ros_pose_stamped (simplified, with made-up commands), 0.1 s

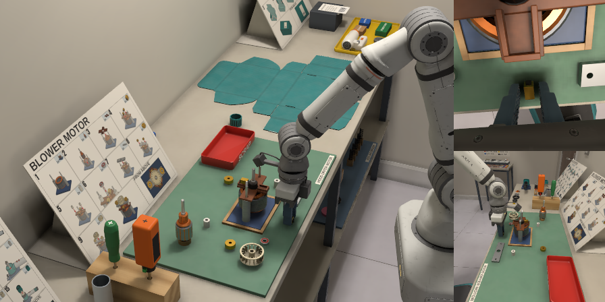R 453 65 28, 0 0 -100, -25 -97 0, 24. Camera 421 1345 1067, 12 -82 -55, -99 -14 0
pose: {position: {x: 0.4528, y: 0.0646, z: 0.0279}, orientation: {x: 0.992, y: -0.127, z: -0.002, w: 0.002}}
gripper: {position: 0.0236}

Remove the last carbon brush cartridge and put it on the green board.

pose: {position: {x: 0.4531, y: 0.0641, z: 0.0496}, orientation: {x: 0.992, y: -0.127, z: -0.001, w: 0.002}}
